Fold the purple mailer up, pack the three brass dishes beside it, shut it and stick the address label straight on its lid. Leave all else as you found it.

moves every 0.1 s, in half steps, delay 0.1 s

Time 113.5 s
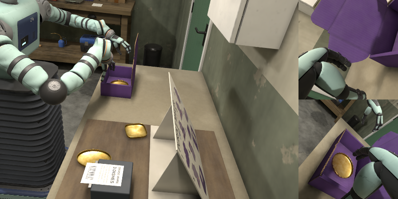C532 R466634515500600501522499598081t513474595i518604595m504604596e432611429 L480631588549587498427542553056t513495605i517427606m503427605e380605642

B511488550
B513486557
B513486557
B511488550
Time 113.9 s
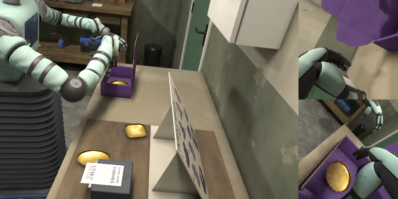C532 R470635527500600501505499600081t513474595i518604595m504604596e450611437 L472631602549587506419542541056t513495605i517427606m503427605e364605639

B508491537
B504495519
hold
hold
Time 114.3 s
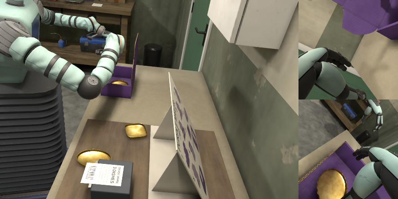C532 R470635533500600501498499600081t513474595i518604595m504604596e457611442 L467631608548587510416542535056t513495605i517427606m503427605e357605637

hold
hold
hold
R511500466t500504502i500496503m500496503
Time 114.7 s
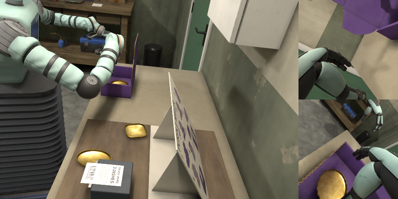C532 R470635533500600501498499600081t513474595i518604595m504604596e457611441 L467631608548587510416542535056t513495605i517427606m503427605e357605637

R523504429t500503501i500499501m500499500
R535506395500494500500t500508504i500495503m500497501
R546510371500488500500t500503502i500497502m500498502e472496410
R550512363500486500500t500502501i500496502m500498501e467494415
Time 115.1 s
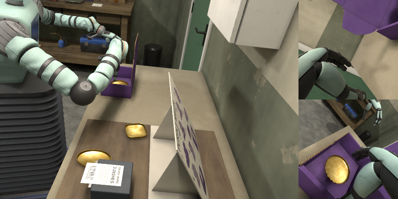C532 R477636516500600501495499600081t513479597i518601597m504602597e454611430 L467631608548587510416542535056t513495605i517427606m503427605e357605637

R550512361498484500500t500497499i500499501m500500501e469488424
R550510363498484500500t500499499i500499500m500499500e471484434
R552510364498484502500t500505502i500495502m500497501e474482447
R552510362498486502500t500501500i500499500m499500500
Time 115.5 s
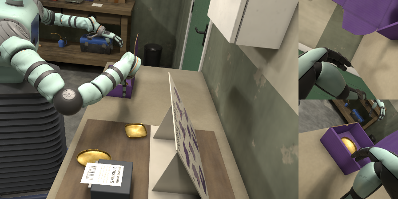C532 R490640482500600501482499598081t513480598i518597599m504600599e445608409 L467631608548587510416542535056t513495605i517427606m503427605e357605637

R550512361498486500500t500505503i500497502m500499501
R550512363498490500500t500498499i500503499m500501500
R549510367498494500500
R538508392
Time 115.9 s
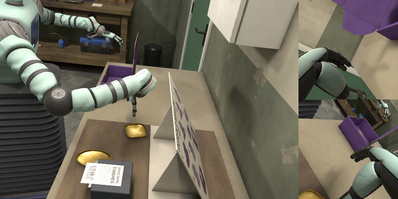C532 R501643452500600501475499597081t513481598i518598599m504599599e443603403 L467631608548587510416542535056t513495605i517427606m503427605e357605637

R527504422
R513500460t500499500
R503498488
hold
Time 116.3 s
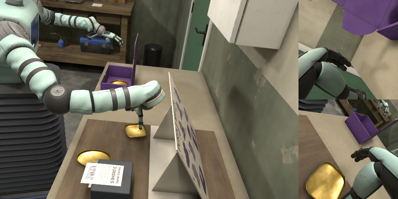C532 R505644441500600501475499597081t513480598i518599598m504600599e443601402 L467631607548587510416542535056t513495605i517427606m503427605e357605637

hold
hold
hold
R498498502
R500498502
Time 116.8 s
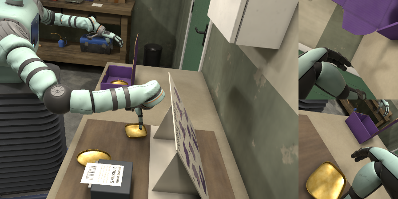C532 R505644441500600500475500597081t513480598i518599598m504600599e443601402 L467631608548587510416542535056t513495605i517427606m503427605e357605637

hold
hold
hold
R496514501502500500500t499498498i500503498m500502499
R493532503
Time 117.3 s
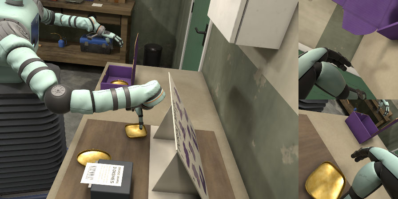C532 R505644442500600500475500597081t513480598i518599598m504600599e444601403 L467631608548587510416542535056t513495605i517427606m503427605e357605637

R493546503502502500500i500502499
R495556505t500499500
R495550503t501499500
R496534499
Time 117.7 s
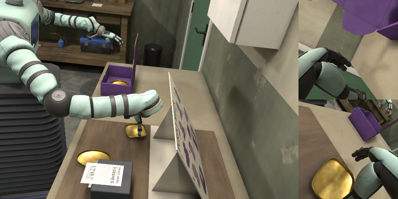C532 R504656443499600502475498597081t512478597i518601597m504601598e442608405 L467631608548587510416542535056t513495605i517427606m503427605e357605637

R496516499
hold
hold
hold
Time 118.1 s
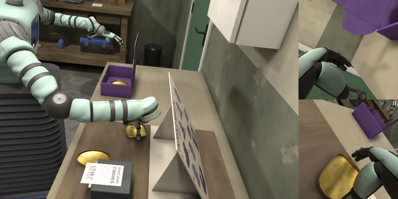C532 R504659443499600501475498597081t513477597i518601597m504601598e442609406 L467631608548587510416542535056t513495605i517427606m503427605e357605637

Rt500505503i500494504m500495504
R500498500502500500500m500495503
Rt500505503i500494504m500495504
R498496500i500493504m500494503
Rt500502501i500493504m500495503
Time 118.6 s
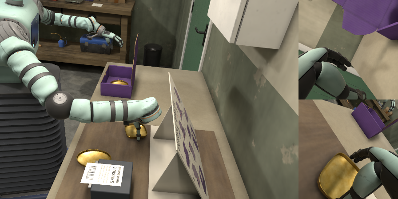C532 R504659443499600502475498597081t513482599i518596601m504597601e442610406 L467631608548587510416542535056t513495605i517427606m503427605e357605637

Ri500493504m500494503
Rt500502501i500493502m500495502
Rt500503501m500494501
Rt500504502i500497501m500494501
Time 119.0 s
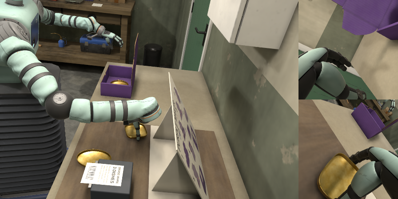C532 R504659443499600502475498597081t513484600i518588605m504592605e442609406 L467631608548587510416542535056t513495605i517427606m503427605e357605637

Rt500505503i500493501
Rt500499500i500498501
Rm500494500
hold
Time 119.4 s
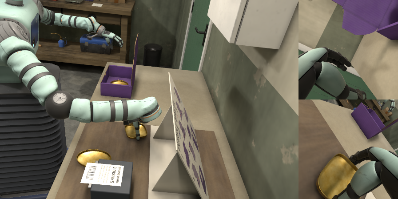C532 R504659443499600502475497597081t513485601i518585605m504589605e442609406 L467631608548587510416542535056t513495605i517427606m503427605e357605637

Ri500499500m500494500
Ri500499500m500494500
Rm500494500
Rm500494500
Rt500510504i500496501m500498501
Rt500518506i500491502m500496501
Rt500525506i499487502m500493501
Rt500524505i499486502m500491500
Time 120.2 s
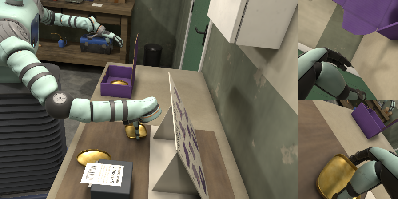C532 R504659443499600502475498597081t513486602i518585605m504584605e442609406 L467631608548587510416542535056t513495605i517427606m503427605e357605637

Rt500523505i499485502
Rm500490500
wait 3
R498496500
R498488500
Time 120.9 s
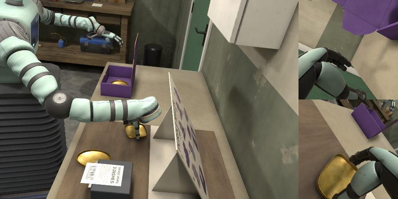C532 R504659443499600502475498597081t512487602i517584605m503583605e442609406 L467631608548587510416542535056t513495605i517427606m503427605e357605637

R498470500
R498446500
R497450497t501521503i500488500m500492500
R498474500t501512500i500493499m500495500
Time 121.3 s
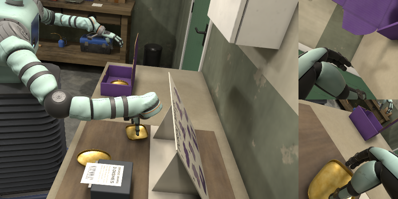C532 R504653443499600502475498597057t512504606i517572607m503576605e442606404 L467631608548587510416542535056t513495605i517427606m503427605e357605637

Rt500488497i501510498m500498500
Rt500488497i501507498m500495500
Rt499489498i501500499m500495500
Rt500499499i500497500
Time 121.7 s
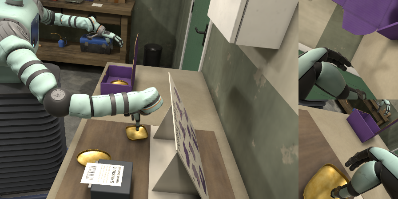C532 R504650443499600502475498597056t513504606i518574606m503571605e443605404 L467631608548587510416542535056t513495605i517427606m503427605e357605637

Rt500504499i500494500m500495500
Rt500504500i500495500m500495500
Rt500505500
Rt500498500i500508500m500511500
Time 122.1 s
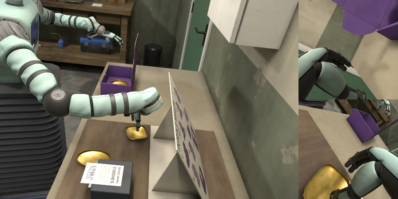C532 R504650443499600502475498597050t513504604i518569605m504565605e442605404 L467631608548587510416542535056t513495605i517427606m503427605e357605637

Rt500492500i500515500m500518500
Rt500486499i500519499m500522500
Rt500483497i500518497m500521498
Rt500482494i500518493m500518495
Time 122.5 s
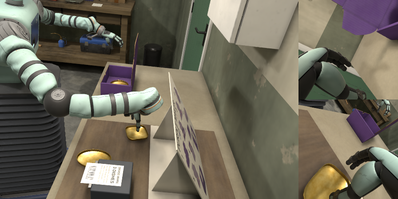C532 R504650443499600502475498597074t513497604i518583605m503582605e443605404 L467631608548587510416542535056t513495605i517427606m503427605e357605637

Rt500484493i500515492m500515494
Rt499489494m500511494
Rt498494496
Rt500498498m500503498
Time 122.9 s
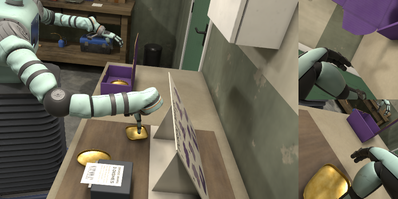C532 R504650443499600502475498597081t513480598i518599598m503599600e443605404 L467631608548587510416542535056t513495605i517427606m503427605e357605637

hold
R498488500
R497466497496500499500
R497456497
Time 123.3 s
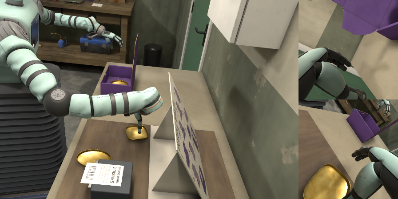C532 R504648443499600502475498597081t513478596i518601597m503602598e443603403 L467631608548587510416542535056t513495605i517427606m503427605e357605637

R496472499498500498500
hold
hold
R501514494t500498499i500502499m500501499
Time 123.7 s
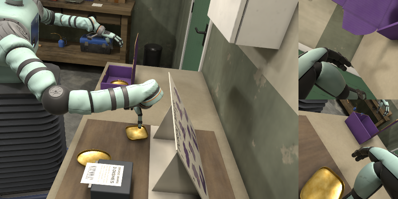C532 R504643442501600500475500597081t513478596i518601597m503602598e442602402 L467631608548587510416542535056t513495605i517427606m503427605e357605637

R506532489502500500500
R507548487504498501500
R504558489
R504552493500500500500
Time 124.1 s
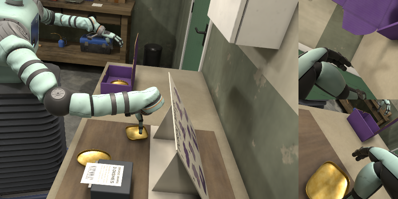C532 R505650440500600502475498597081t513476596i518602596m503603597e443605404 L467631608548587510416542535056t513495605i517427606m503427605e357605637

R500536498
R498518500
hold
hold
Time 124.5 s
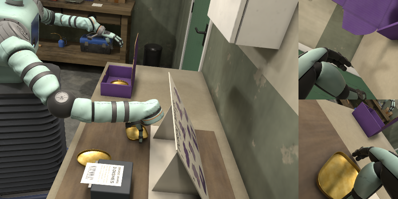C532 R506660440499600502475498597081t513476595i518603596m503603597e443609407 L467631608548587510416542535056t513495605i517427606m503427605e357605637

Rt500502502i500497502m500497502
Rt500505503i500495503m500495503
Ri500495503m500495503
Ri500496503m500496503
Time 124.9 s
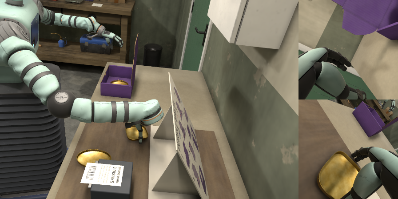C532 R506660440500600502475498597081t513479597i518599598m503600599e443609407 L467631608548587510416542535056t513495605i517427606m503427605e357605637

Rt500502501i500496503m500496503
Rt500501501i500496503m500496503
Rt500502501i500494503m500495503
Rt500502502i500494504m500495503
